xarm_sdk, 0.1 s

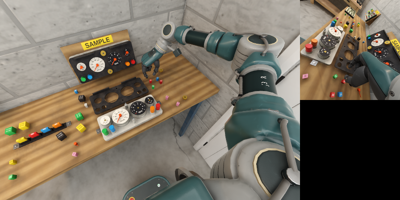R 576 -254 105, -1 -1 -100, 11 99 -1, 13, tips 15 27 124, 15 68 126, 6 43 74, -10 40 66, -21 39 59. Base. Camera 119 -36 600, 51 -24 -82, -43 -90 0
arm.set_servo_cartesian([575.9, -254.2, 104.8, -179.5, -0.3, 173.9])
arm.set_gripper_position(119)
arm.move_thumb(14.7, 26.9, 124.0)
arm.move_index(14.9, 67.7, 125.8)
arm.move_middle(6.4, 43.1, 74.4)
arm.move_ring(-9.5, 40.3, 66.3)
arm.move_little(-21.5, 38.8, 59.4)
base.move(0.0, 0.0, 0.0)

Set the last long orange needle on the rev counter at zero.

arm.set_servo_cartesian([605.5, -264.8, 100.0, -179.7, 0.2, 158.0])
arm.set_gripper_position(117)
arm.move_thumb(14.6, 26.7, 124.0)
arm.move_index(14.9, 67.1, 125.0)
arm.move_middle(6.4, 43.2, 74.6)
arm.move_ring(-9.6, 40.3, 66.4)
arm.move_little(-21.2, 38.9, 59.2)
base.move(0.0, 0.1, 0.0)
